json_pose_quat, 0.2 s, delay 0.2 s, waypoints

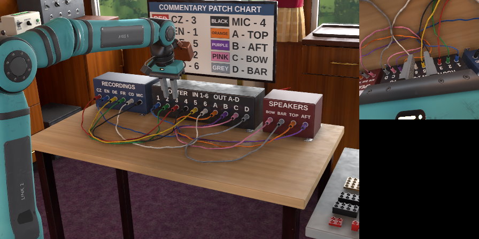R 709 113 161, 21 7 -97, -29 96 0, 24. Camera -293 -977 648, 64 68 -36, 71 -70 -5
{"arm": {"position": [0.709, 0.113, 0.161], "rotation": [0.112, -0.146, 0.983, 0.018], "gripper": 0.024}}

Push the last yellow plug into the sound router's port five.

{"arm": {"position": [0.621, 0.095, 0.216], "rotation": [0.111, -0.142, 0.983, 0.016]}}
